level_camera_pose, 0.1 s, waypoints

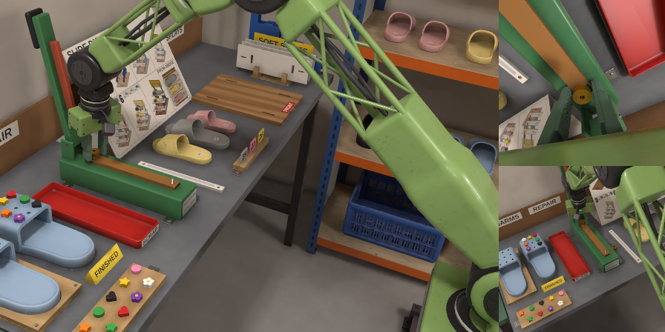R -294 761 1166, -7 100 6, -67 0 -74, 31. Camera 834, 5 54 84, 100 -10 0
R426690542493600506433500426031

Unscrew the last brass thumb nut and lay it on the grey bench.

R426690542492600504458500409018
